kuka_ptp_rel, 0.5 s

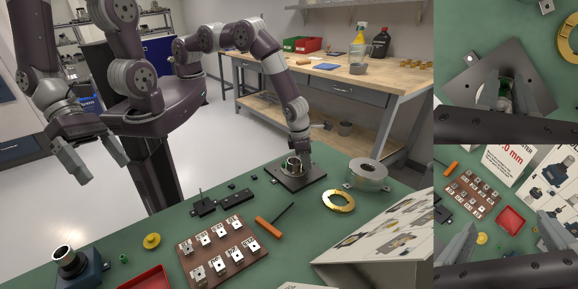R joints 112 -3 22 141 71 45 -5, 123 -433 1166, 61 -26 -75, 4 -93 36, 94. L joints -25 74 1 75 -21 18 -136, 555 -19 902, 26 0 -97, 0 -100 0, 24. Torso joints 858. Base. Camera 475 -687 1420, -31 78 -54, 95 29 -12

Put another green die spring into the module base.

R: PTP_REL {A1 -10.67, A2 6.28, A3 13.63, A4 -11.50, A5 12.56, A6 -19.86, A7 -16.44}
R: GRIP(32.1)
L: PTP_REL {A1 7.94, A2 -17.74, A3 1.79, A4 18.73, A5 18.54, A6 -9.32, A7 -13.17}
SET_torso({t1 -3.7})
